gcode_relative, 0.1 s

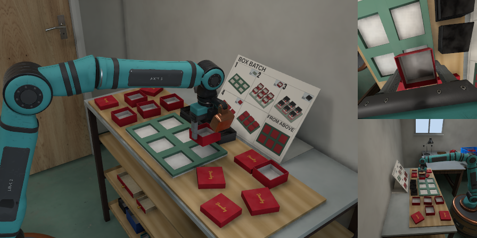R 803 39 105, -1 3 -100, 97 23 0, 81. Camera 348 -932 780, 30 81 -50, 94 -34 0

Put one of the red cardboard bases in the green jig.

G91 G1 X0.0 Y-0.1 Z-9.9 A0.3 B0.1 C0.0 S80.0
